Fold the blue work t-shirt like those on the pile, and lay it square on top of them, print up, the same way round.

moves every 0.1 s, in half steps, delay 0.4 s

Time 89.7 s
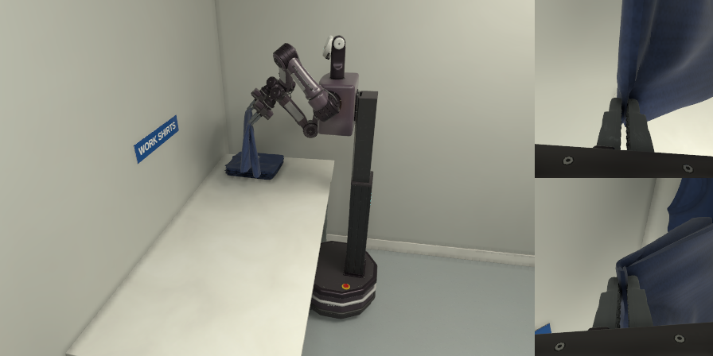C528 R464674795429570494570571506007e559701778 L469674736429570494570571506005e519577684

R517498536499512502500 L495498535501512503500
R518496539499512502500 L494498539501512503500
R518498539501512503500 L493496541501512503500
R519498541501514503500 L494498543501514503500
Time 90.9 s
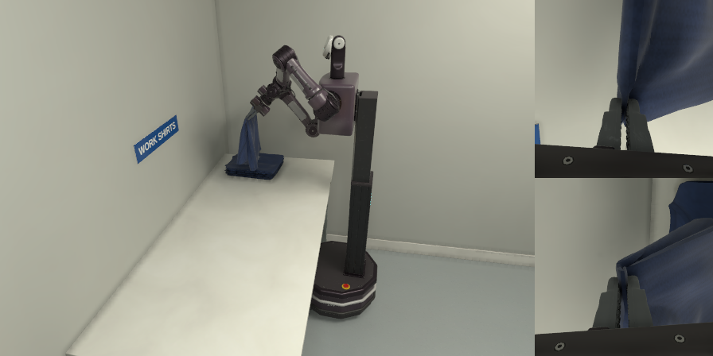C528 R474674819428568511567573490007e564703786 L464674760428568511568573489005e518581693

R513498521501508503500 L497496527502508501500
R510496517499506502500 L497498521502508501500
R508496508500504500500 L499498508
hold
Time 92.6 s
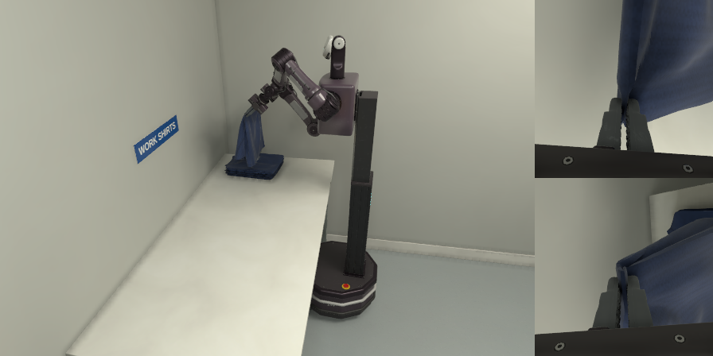C528 R478674830429567521565574482007e567703791 L462674773429567521564574482005e517584698

hold
R490498502499500502500 L493498501499500502500e484516502
R480500506 L480500506e477526503
R470504509501500503500 L468504508501500503500e475530502
R464504512 L463504510e478528505
R459502514500502504500 L461502513501500503500e477530507
R458500516502502505500 L458502516500500504500e474538508
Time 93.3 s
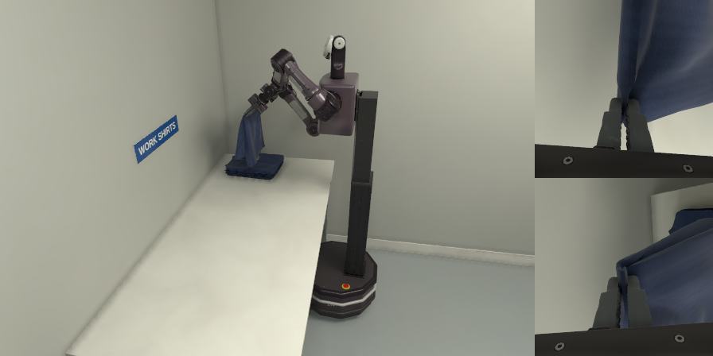C528 R477674831428567520564575481007e566703790 L460674774428567521564575481005e516585697

R455502517502500505500 L453504516502500505500
R451502517 L450504519502500505500e479538513
R446504518500500504500 L447504520502502505500e476544514
R445504519502500505500 L445504519502502505500e475550511
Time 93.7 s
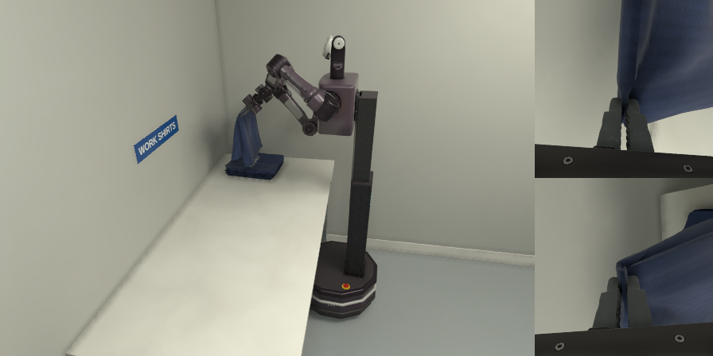C528 R468676835427565521562576481007e560701786 L451675777427565521563576482005e511591698

R446504518502502505500 L445504519502500505500e480552515
R447502520502502505500 L447504520502500505500e483552519
R449502521502500505500 L450504519e487552520
R450502519502500505500 L451502517500500504500e491554520
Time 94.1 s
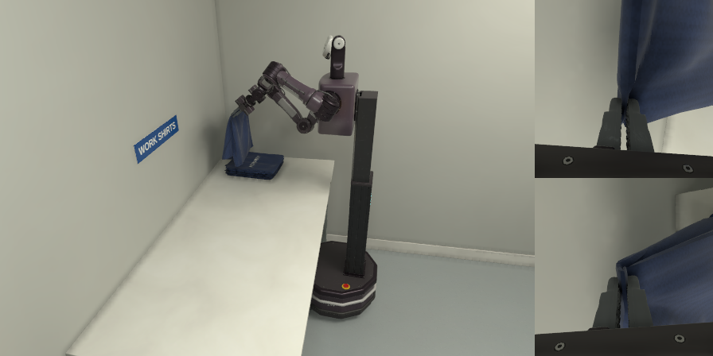C528 R456677839425563521561578482007e551695781 L440677782425563522560578482005e506599701

R452502518 L453502516502500505500e494552524
R456502515500502504500 L454504515502500505500e501548527
R460502515502502505500 L459502513e506546527
R466500513 L466502511500502504500e507546529
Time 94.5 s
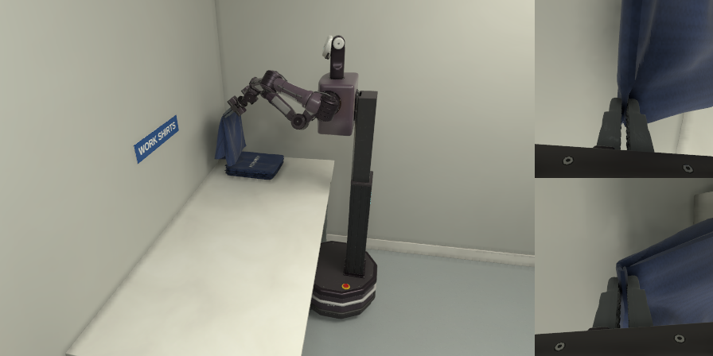C528 R443679844424561522558580483007e543688778 L427679787424561522558579483005e503610704

R473498512501500503500 L472500509e509544530
R479498508500500504500 L480500506501500503500
R490498502 L489498500
hold
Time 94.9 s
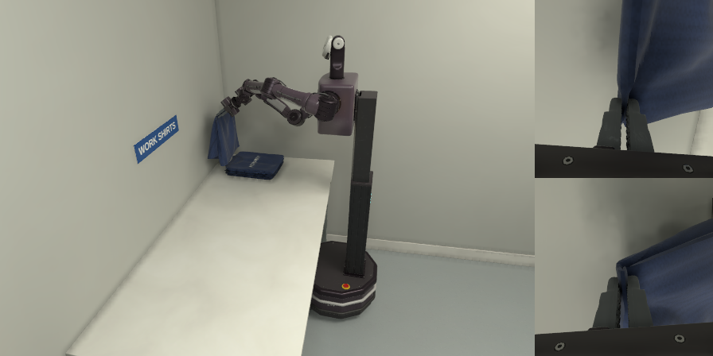C528 R433680848422559523556581484007e537682778 L417680791422559522556581484005e502619709

hold
hold
L504498495
hold
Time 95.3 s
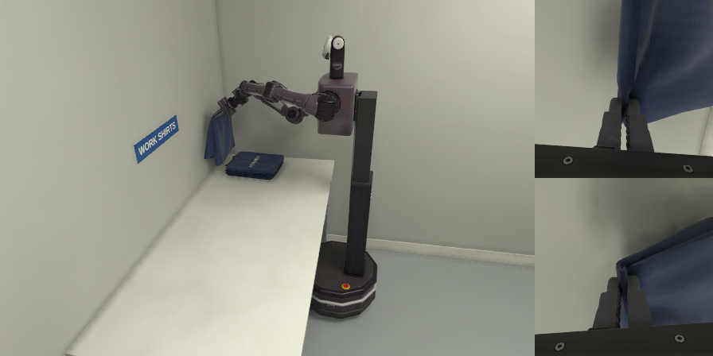C528 R429680850421557523555582484007e535679780 L412680794421558523555582484005e504625713

hold
hold
hold
hold
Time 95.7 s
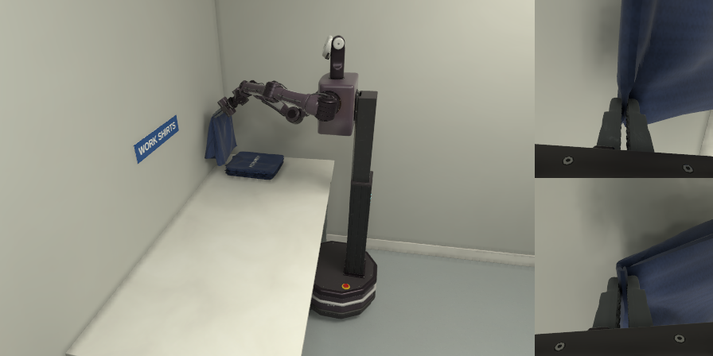C528 R429680850421557523555582484007e535679780 L412680793421558523555582484005e504625713

hold
hold
hold
hold
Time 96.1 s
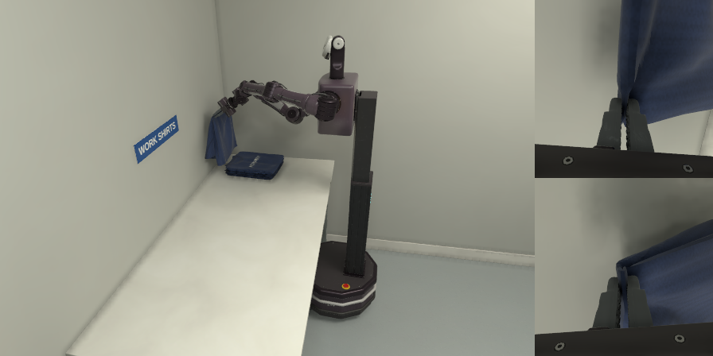C528 R429680850421557523555582484007e535679780 L412680794421558523555582484005e504625713

hold
hold
hold
hold
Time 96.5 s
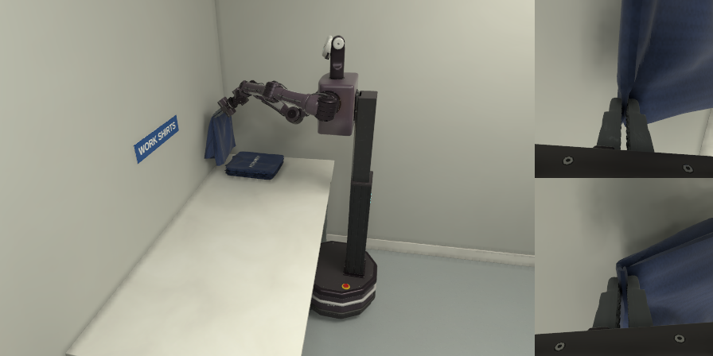C528 R429680850421557523555582484007e535679780 L412680794421558523555582484005e504625713

hold
hold
hold
hold
hold
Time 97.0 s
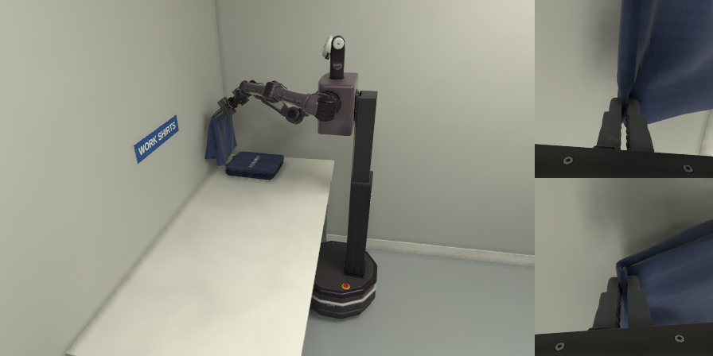C528 R429680850421557523555582484007e535679780 L412680794421558523555582484005e504625713

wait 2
Re506506520
Re517518536
R503498499e519520541
Re518516543
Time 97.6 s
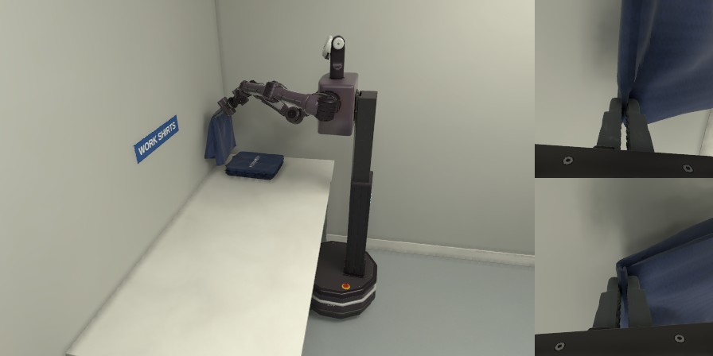C528 R429680850421557523555582484007e535679780 L412680794421558523555582484005e504625713

Re519512546
Re517508545
Re516504547
Re516500549
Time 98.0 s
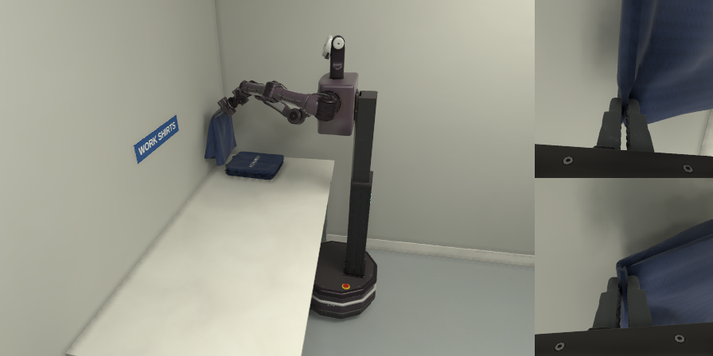C528 R429680850421557523555582484007e538683785 L412680793421558523555582484005e504625713

Re515496550
Re516492553
R503504497e514490543 L505504494
R504518495e510496522 L505516494
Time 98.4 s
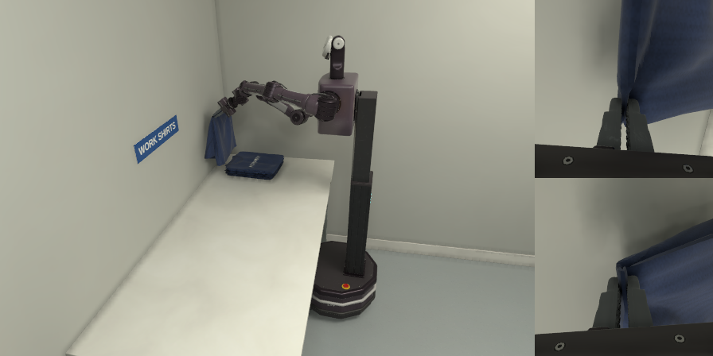C528 R429680850421557523555582484007e543686795 L412680794421558523555582484005e504625713

R505526494e508504506 L505526494
R506526496 L506528492
R508524497 L508526492
R511520496 L512520492e495524496
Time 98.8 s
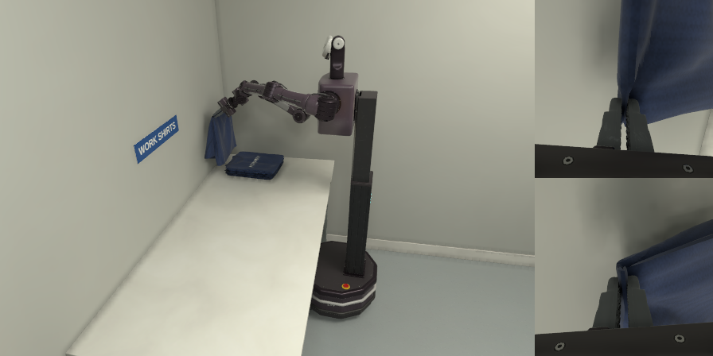C528 R429681851421557523555582484007e548686805 L412681794421558523555582484005e504625713

R517514492 L519516491
R526512490500500500500 L526514485
R534510487 L535512485
R540510485 L542510484
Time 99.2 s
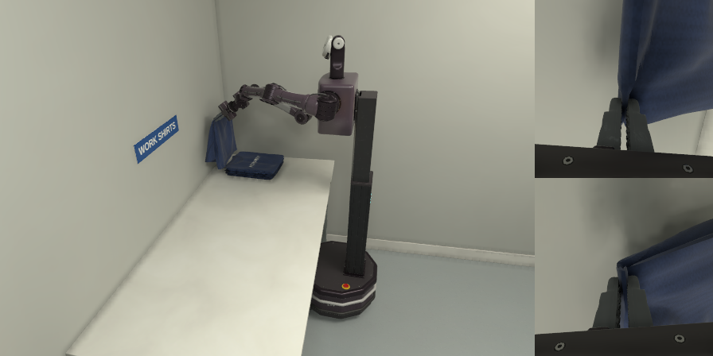C528 R429687850421557523555582484007e550688805 L413687793421558523555582484005e503628712

R541512486 L542510484
R539514487 L540514485
R537516486 L539518487
R536518488 L537520486
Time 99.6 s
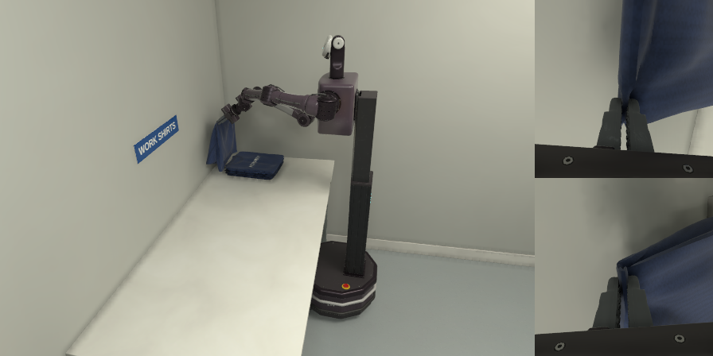C528 R434691849421557523555582484007e555692803 L418691792421557523555582484005e500628708

R534522487 L536522488
R534524487 L534524487
R536524488 L535524485
R536524488e533518495 L537526486
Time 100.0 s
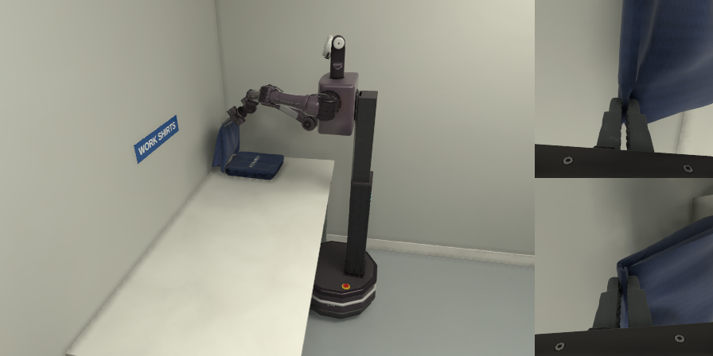C528 R443694846421557523555582484007e561698800 L426694789421557523555582484005e498627703

R535528485 L536528488e501510503
R536530488 L536530488e501512503
R536528488 L536528488e502512501
R534528487 L537530486
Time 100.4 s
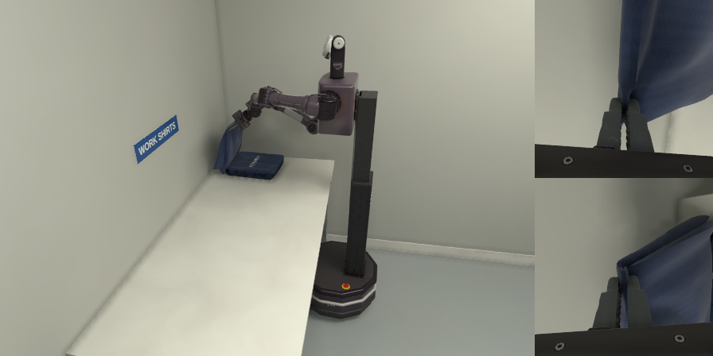C528 R450700844421557523555582484007e568702796 L434700787421558523555582484005e497629701

R534530487 L536530488
R536530488 L534530487
R536530488 L535530485
R536532488 L537532486
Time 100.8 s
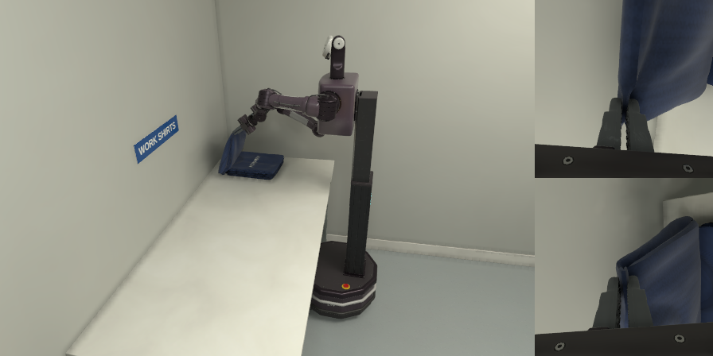C528 R458707842421557523555582484007e577706794 L442707785421558523555582484005e496631700

R536534488e538504497 L536534488
R534532487e541502505 L535532489500500500500
R534532489499500497500e537502501 L534532487
R534532489 L534532487501500498500
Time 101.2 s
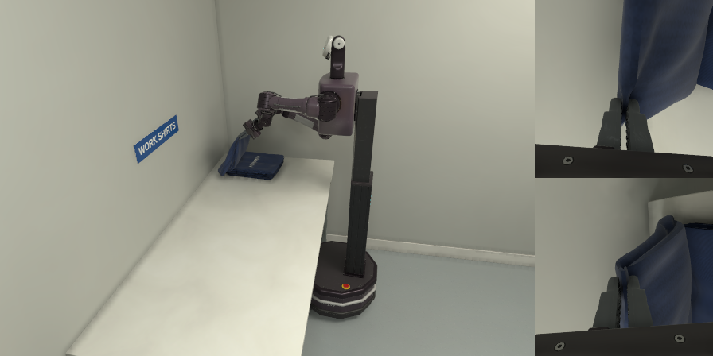C528 R466714840421557523555582484007e586709790 L449714783421558523555582484005e496635700

R534532487 L534534487499500497500
R534534487 L534534487e506518511
R534534489499500497500 L535534489
R534534489 L534532489501500498500
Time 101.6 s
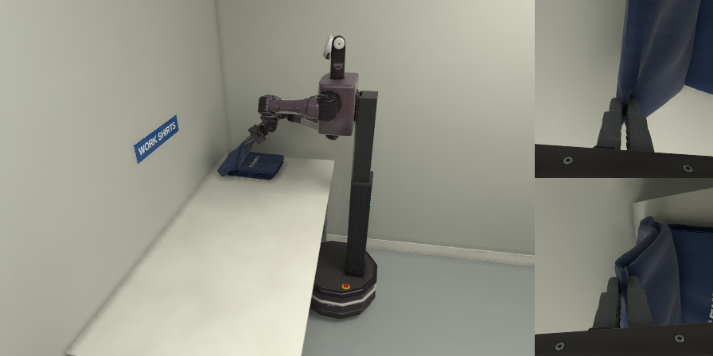C528 R473722838422558523556581484007e596710789 L457721780422558523555582484005e496639700

R532532488 L532532488499500497500
R532532488 L532532488
R532532488499500497500 L532532488499500497500
R534532489 L532532488
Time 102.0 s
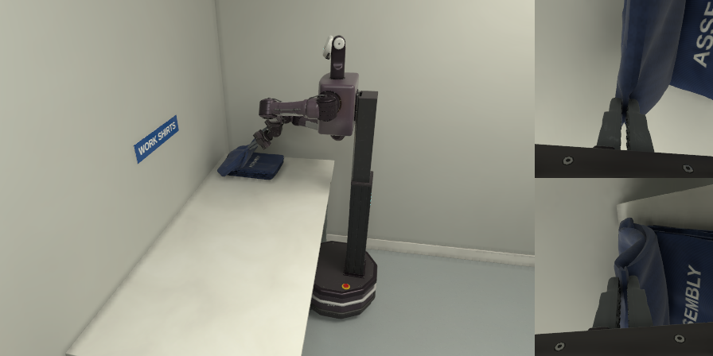C528 R480729835423559522557581484007e603710786 L464729778422559523556581484005e497644702

R531530490499502497500 L532532488499500497500
R531532490499502497500 L531532490499500497500
R529532489499500497500e521494498 L531532490499500497500e509516510
R529532489499500497500 L529530489499500497500
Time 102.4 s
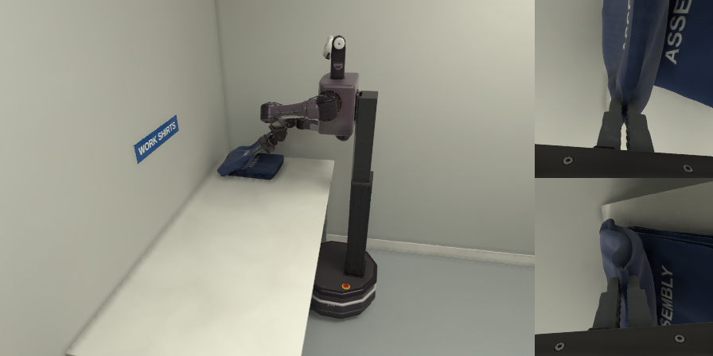C528 R487737833423560522558580483007e610709783 L471737776423560522558580483005e498649702

R529530489499500497500 L528528491499502497500
R527528488499500497500 L528528491499502497500
R526526490499500497500 L529528489499500497500
R528524491 L529524489e507528494
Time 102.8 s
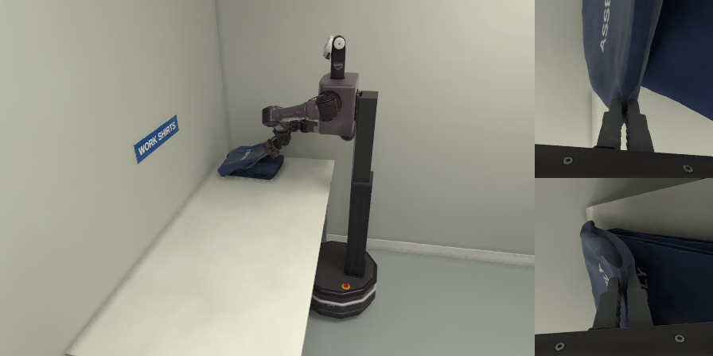C528 R494744832425562522560578483007e616708781 L477744774425562522560578483005e500654703

R528522491 L528522491e507530490
R528522491 L528522491
R528520491 L527520488
R528518491 L526518490
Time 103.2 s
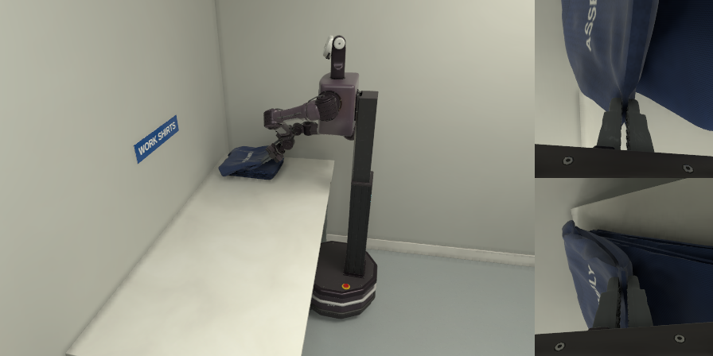C528 R499751830426564521561577482007e620706778 L483751773426564521561577482005e502659704

R526516490 L528518491
R526516490 L526516490
R525514489 L526514490
R524514491 L526512492
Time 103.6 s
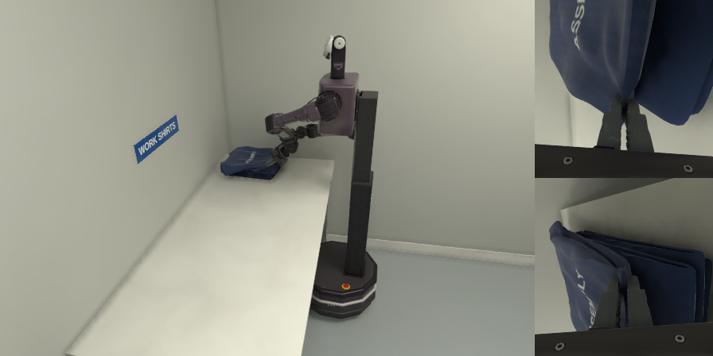C528 R505756828426564521561577482007e625705776 L489756771426564521561577482005e504665703

R518510493 L520510494
R511504496
L503500497
R503500497
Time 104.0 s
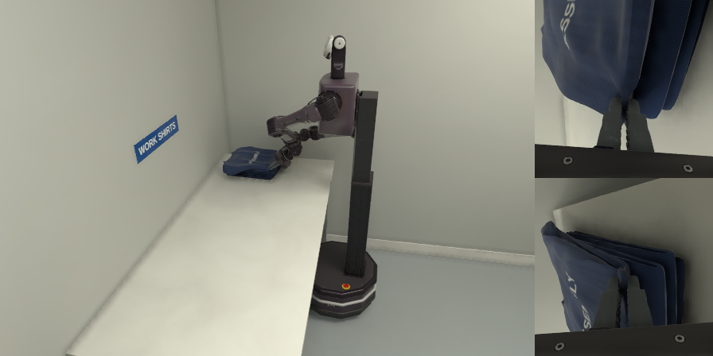C528 R511760826426564521561577482007e629703774 L494760769426564521561577482005e506669703

hold
hold
hold
R503500499501500498517 L503500497501500498519
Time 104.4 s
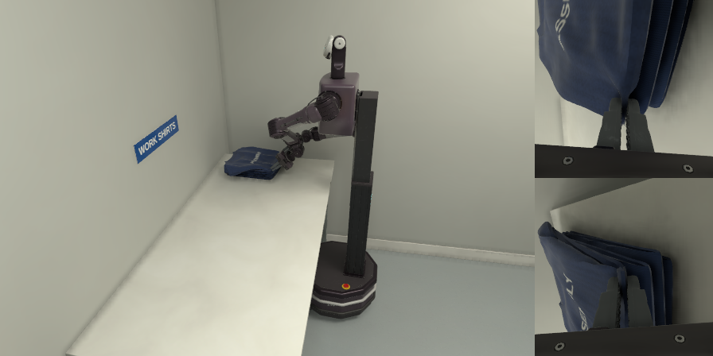C528 R513761826426564521561577482007e630702773 L497761769426564521561577482005e507670703

hold
hold
hold
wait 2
R499498497
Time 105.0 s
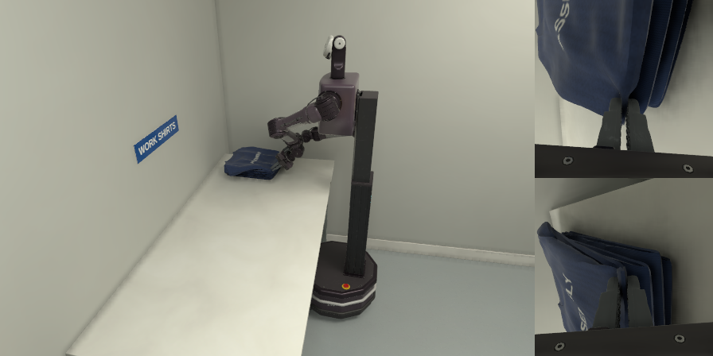C528 R513761826426564522561577482013e630702773 L497762769426564522562577483005e507670703

hold
hold
Le497508488
Le495522467
Le495528456
